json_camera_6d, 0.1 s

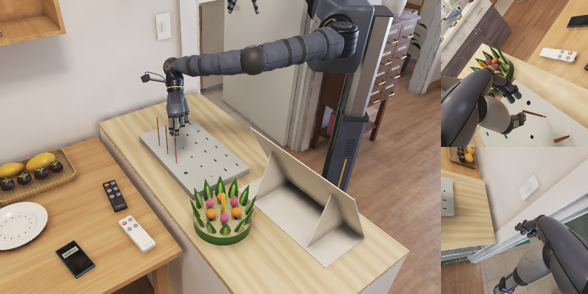R 102 -596 1633, -2 80 60, -100 -5 4, 96, tips 15 -12 123, 21 106 124, 4 106 125, -13 107 122, -28 104 102. L -170 -64 1363, -2 80 60, -16 -59 79, 24, tips 15 -27 125, 23 -66 126, 6 -66 126, -10 -40 66, -22 -39 59. Base. Camera 959, 2 -80 -60
{"right": {"position": [0.102, -0.596, 1.633], "rotation": [-0.060, 0.599, -0.798, -0.998, -0.048, 0.039], "gripper": 0.096, "thumb": [0.015, -0.012, 0.123], "index": [0.021, 0.106, 0.124], "middle": [0.004, 0.106, 0.125], "ring": [-0.013, 0.107, 0.122], "little": [-0.028, 0.104, 0.102]}, "left": {"position": [-0.170, -0.064, 1.363], "rotation": [-0.987, 0.082, -0.141, -0.162, -0.592, 0.790], "gripper": 0.024, "thumb": [0.015, -0.027, 0.125], "index": [0.023, -0.066, 0.126], "middle": [0.006, -0.066, 0.126], "ring": [-0.010, -0.040, 0.066], "little": [-0.022, -0.039, 0.059]}, "base": [0.000, 0.000, 0.000]}

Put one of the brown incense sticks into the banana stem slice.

{"right": {"position": [0.101, -0.596, 1.632], "rotation": [-0.060, 0.599, -0.798, -0.998, -0.048, 0.039], "gripper": 0.096, "thumb": [0.015, -0.012, 0.123], "index": [0.021, 0.106, 0.124], "middle": [0.004, 0.106, 0.125], "ring": [-0.013, 0.107, 0.122], "little": [-0.028, 0.104, 0.102]}, "left": {"position": [-0.169, -0.055, 1.374], "rotation": [-0.988, 0.079, -0.134, -0.155, -0.592, 0.791], "gripper": 0.013, "thumb": [0.015, -0.032, 0.124], "index": [0.023, -0.062, 0.125], "middle": [0.006, -0.063, 0.125], "ring": [-0.010, -0.040, 0.066], "little": [-0.021, -0.039, 0.059]}, "base": [0.000, 0.000, 0.000]}
